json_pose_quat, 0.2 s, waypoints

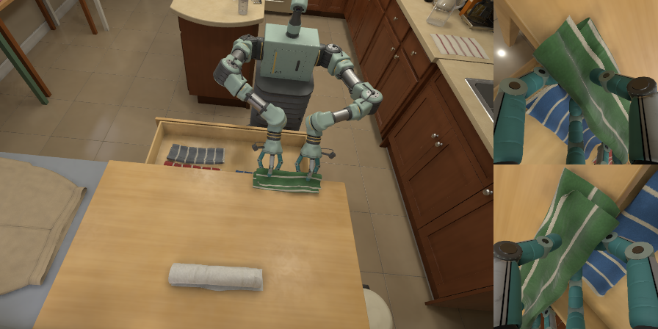R 673 -59 882, 60 0 -80, -80 0 -60, 36, tips 0 -27 145, 22 13 145, -22 13 145. L 672 110 883, 60 0 -80, 80 0 60, 38, tips 0 27 147, 23 -13 147, -23 -13 147. Base. Camera 1330 -179 1848, -58 1 -82, -8 99 7
{"right": {"position": [0.673, -0.059, 0.882], "rotation": [0.224, -0.670, 0.672, -0.221], "gripper": 0.036, "thumb": [0.000, -0.027, 0.145], "index": [0.022, 0.013, 0.145], "middle": [-0.022, 0.013, 0.145]}, "left": {"position": [0.672, 0.110, 0.883], "rotation": [0.221, 0.672, 0.670, 0.224], "gripper": 0.038, "thumb": [0.000, 0.027, 0.147], "index": [0.023, -0.013, 0.147], "middle": [-0.023, -0.013, 0.147]}, "base": [0.000, 0.000, 0.000]}

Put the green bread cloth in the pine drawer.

{"right": {"position": [0.672, -0.059, 0.884], "rotation": [0.217, -0.672, 0.674, -0.217], "gripper": 0.034, "thumb": [0.000, -0.025, 0.146], "index": [0.021, 0.012, 0.147], "middle": [-0.021, 0.013, 0.147]}, "left": {"position": [0.671, 0.110, 0.884], "rotation": [0.216, 0.674, 0.673, 0.216], "gripper": 0.021, "thumb": [0.000, 0.017, 0.143], "index": [0.011, -0.006, 0.142], "middle": [-0.011, -0.006, 0.142]}}
